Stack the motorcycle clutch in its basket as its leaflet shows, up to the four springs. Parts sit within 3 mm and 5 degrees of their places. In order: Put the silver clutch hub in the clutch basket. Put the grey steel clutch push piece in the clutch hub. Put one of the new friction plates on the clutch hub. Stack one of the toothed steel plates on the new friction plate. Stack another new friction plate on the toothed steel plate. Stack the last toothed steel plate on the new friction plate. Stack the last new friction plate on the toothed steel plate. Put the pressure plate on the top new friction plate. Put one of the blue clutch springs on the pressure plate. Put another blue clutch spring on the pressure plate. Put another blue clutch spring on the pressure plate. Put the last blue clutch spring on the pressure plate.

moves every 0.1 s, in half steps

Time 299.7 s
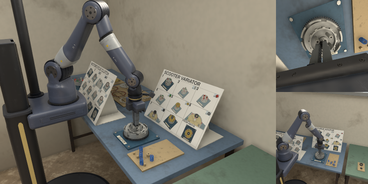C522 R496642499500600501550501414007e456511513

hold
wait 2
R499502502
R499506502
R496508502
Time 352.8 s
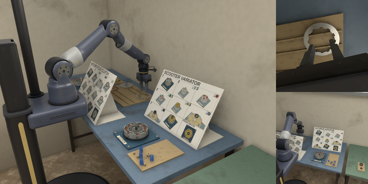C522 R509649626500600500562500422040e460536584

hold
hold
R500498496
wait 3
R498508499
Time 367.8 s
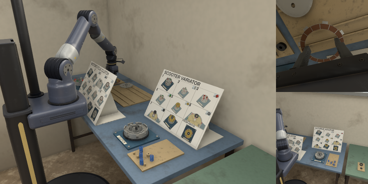C522 R453638653499600501552501415065e427523598

R547468409
R548476407
R549478408
R550478407
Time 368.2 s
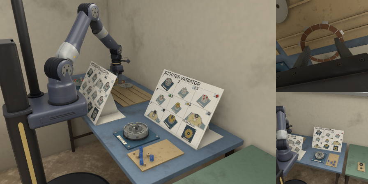C522 R465633630499600501552501415065e433512583

R549476406
R548476407
R550476407
R550478407500502500500
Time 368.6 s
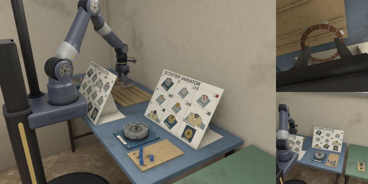C522 R475628613499600501552501414065e436507574

R549478408
R549478408
R547478409
R548476407
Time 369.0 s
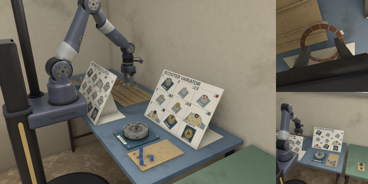C522 R485624593499600501551502414065e439503562

R549476408
R549478408
R546480406
R544484403
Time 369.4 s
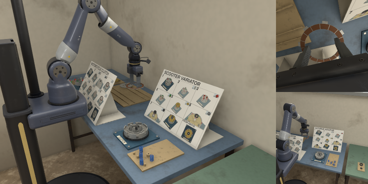C522 R496619573499600501551502414065e441501551

R537488401498502499500
R529496399
R523502398
R514510397
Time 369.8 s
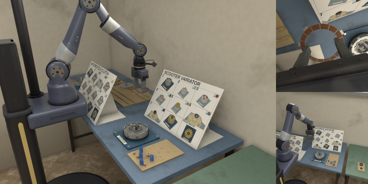C522 R502619551499600501551501414065e444501541

R507516397
R497522398
R490526399
R484530400
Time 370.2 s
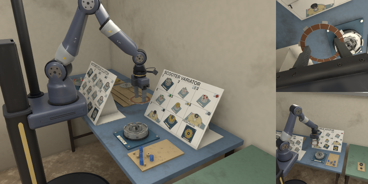C522 R501624528500600501551501414065e447502532

R482534404
R480536404
R480538404
R482542413
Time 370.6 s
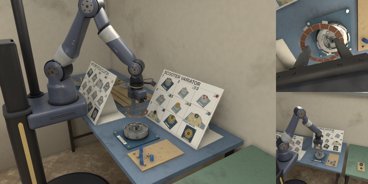C522 R497633508500600501551501414065e450505521

R485546426
R490550454
R493550480
R497540494
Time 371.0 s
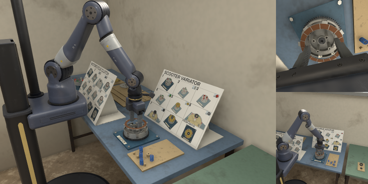C522 R496644499499600501551501414065e456511513

R498526499
R500514500
R499508502
hold
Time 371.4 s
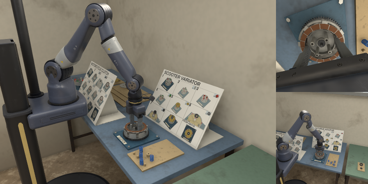C522 R496647499500600500551501414065e459514512

hold
R500500500
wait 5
R498500503
hold
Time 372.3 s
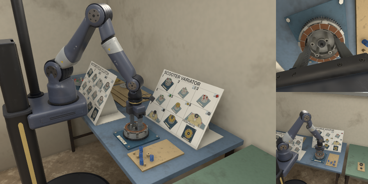C522 R496647499500600500551501414065e459514512

hold
hold
R498502499
R498506499
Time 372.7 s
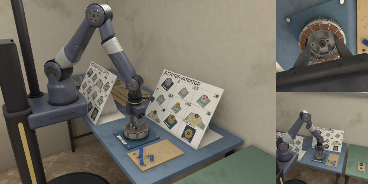C522 R496648499500600500551501414065e459514512

R498508499
R500508500
hold
hold
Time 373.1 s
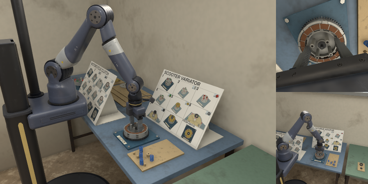C522 R496649499500600500550501414065e460515511

hold
R497500501500500500492
hold
hold
hold
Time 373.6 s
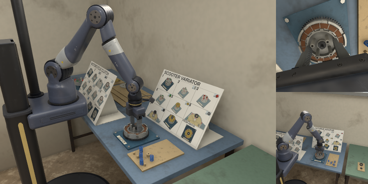C522 R496649499500600500551501414057e460515511

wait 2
R500484500
R500466500500500500503
R502444508
R507434520
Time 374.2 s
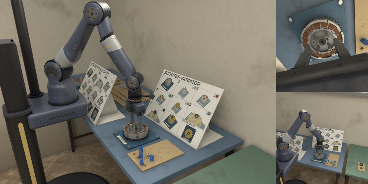C522 R496642500500600500551501414060e456511513

R515446546498498499500
R525464573500496500482
R531478590500494500500
R532482600500494500500
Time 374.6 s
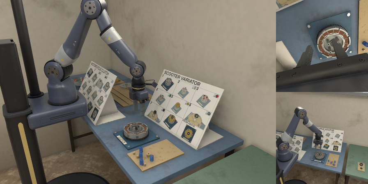C522 R501633514500600500553500415047e452506523

R530486603500494500500
R525488603500494500500
R517492605500494500500
R509494607503492499500
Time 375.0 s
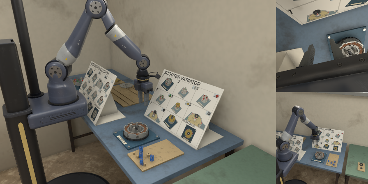C522 R506631537500600499557499417042e454507535

R501498609503492499500
R491500606502494501500
R483504604500494500500
R478506603501494498500
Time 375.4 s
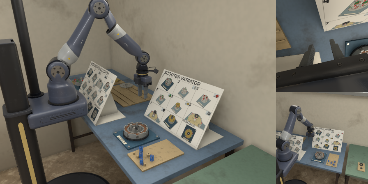C522 R505631561500600499561500421042e453508547

R475508606503494499500
R473508605502494501500
R473508605500494500500
R474506603501494498500
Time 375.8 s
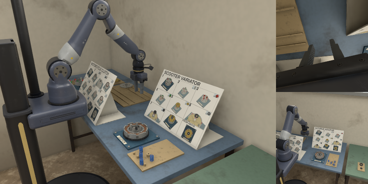C522 R499633584500600499564499423042e451510560

R474506603503494499500
R473508605502494501500
R473508605502494501500
R474508603500494500500
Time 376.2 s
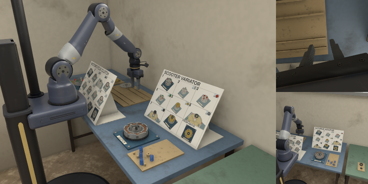C522 R494635607500600499568500426042e449514572

R474508603501494498500
R474508603503494499500
R474506603502494501500
R474506603500494500500
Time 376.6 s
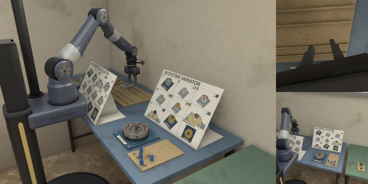C522 R488636630500600499571500429042e446521585

R474508603500492500500
R474508603503492499500
R474508603503494499500
R474508603502494501500
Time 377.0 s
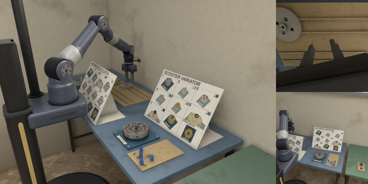C522 R483638653500600499575499433042e443532597

R474508603500494500500
R474508599501494498500
R477518586503496499500
R483530569502496501500
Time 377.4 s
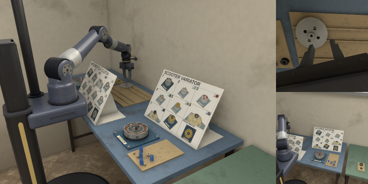C522 R477641675500600499577499436042e440548608

R490534541
R495528516
R501516503
R500508500
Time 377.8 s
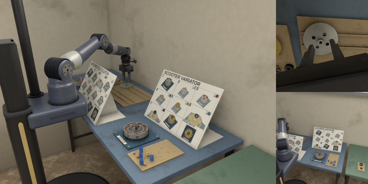C522 R476648681500600499578500437042e439558611

R499502497
hold
R499498497
hold
hold
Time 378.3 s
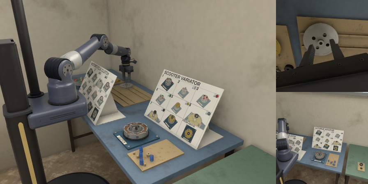C522 R476648681500600499578500437042e439559611

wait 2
R500496496
hold
R500498496
hold
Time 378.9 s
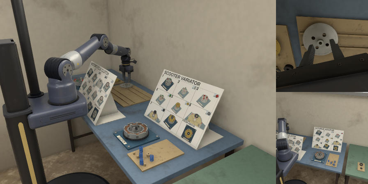C522 R476648680500600499578500437042e440558611

hold
R493510500502500501500
R487522502
R490528501
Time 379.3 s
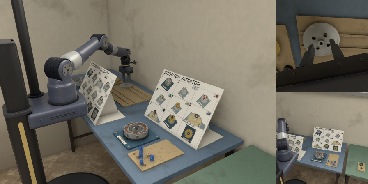C522 R475651681499600500578500437042e439559612

R496524500
R499514497
R499506497
R499502497
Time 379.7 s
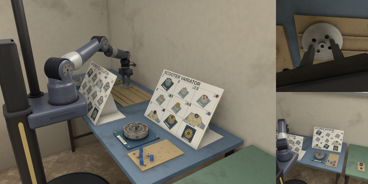C522 R474655681499600500578500437042e439562612

hold
R499498497502500501468
hold
hold
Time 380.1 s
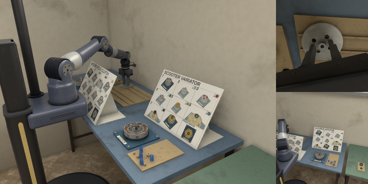C522 R474655681499600501578501437026e439562612

hold
hold
hold
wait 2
R501484498
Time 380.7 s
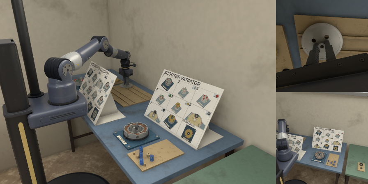C522 R474655681499600501578501437018e439562612

R499466497
R502440489
R504424477
R509426450500502500500
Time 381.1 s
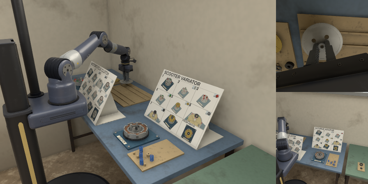C522 R475644679499600501578501437018e439552610

R515438423500504500500
R518454406500506500500
R518468399498506499500
R520476396498506499500
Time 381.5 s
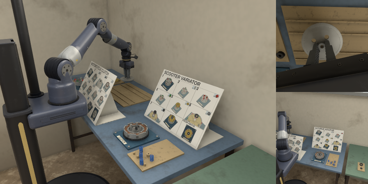C522 R479634658500600501575501434018e440528595

R521476397500506500500
R520476398499506502500
R519476397499506502500
R520478396498506499500
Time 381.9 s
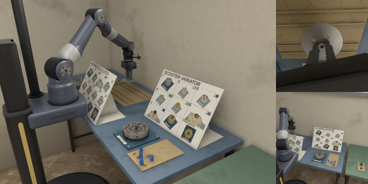C522 R483630638499600501572501431018e442519586

R520476396498506499500
R520476396500506500500
R519476397500506500500
R520478396498506499500
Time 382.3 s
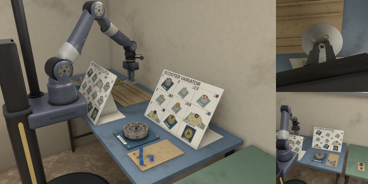C522 R488625616500600501569501428018e442510573

R520478396498506499500
R520476396500506500500
R520476398500506500500
R520478398499506502500
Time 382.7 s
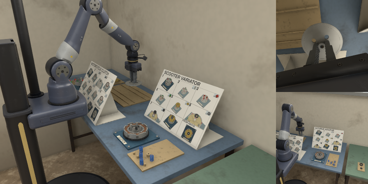C522 R492620594500600501566501425018e441503560

R519478397497506501500
R519480397498506499500
R517484396498508499500
R514490397500508500500
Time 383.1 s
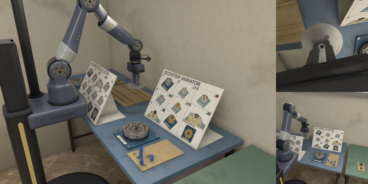C522 R496617571500600501562501422018e440500549

R513494396500506500500
R509502394498506499500
R505508396498506499500
R501514396500506500500
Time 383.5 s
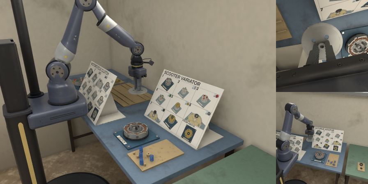C522 R499617549500600501558501419018e440498539

R499518395500506500500
R495526397497506501500
R493532401497506501500
R491536402498506499500
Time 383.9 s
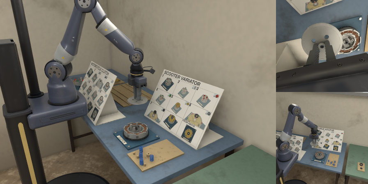C522 R498623526500600501554501416018e444500529

R491536402498506499500
R490538403500506500500
R492538412500504500500
R494540431498504499500
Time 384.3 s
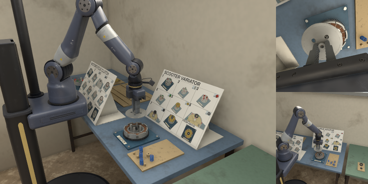C522 R496631505500600501551501414018e448504518

R494542455
R496534479
R500524493
R499514497
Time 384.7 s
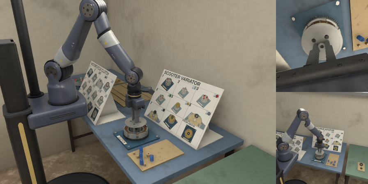C522 R496639499500600500550500413018e453509513

R498508499
hold
R499500502
hold
R500500500
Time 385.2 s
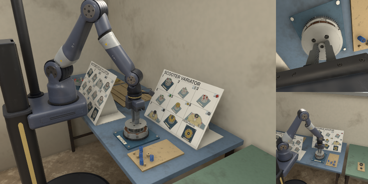C522 R496640499500600500550500413018e454509513

hold
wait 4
R498500503
hold
hold
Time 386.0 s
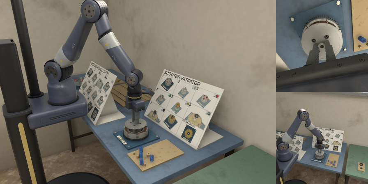C522 R496640499500600500550500413018e454510513

hold
R499502502
R497506501502502501500
R497508501
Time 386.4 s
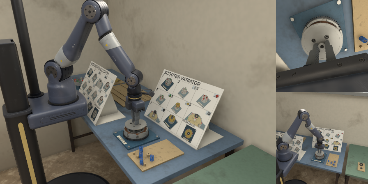C522 R495641499500600501549501413018e455510513

R498508499
R498508499
R500510500
R500510500
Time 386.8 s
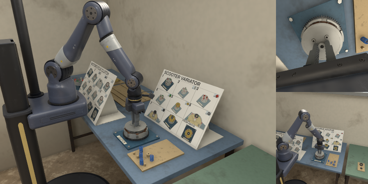C522 R495644499500600501549501413018e456512512

R500508500
R497508501
R497508501
R499508502
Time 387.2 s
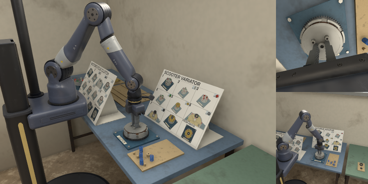C522 R495646499500600501549501413018e457513512

R500508500
R500508500
R500506500
hold
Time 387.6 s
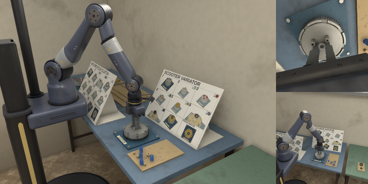C522 R495647499500600501549501413018e459514511

hold
R497500501500500500510
R497500501500500500509
hold
hold
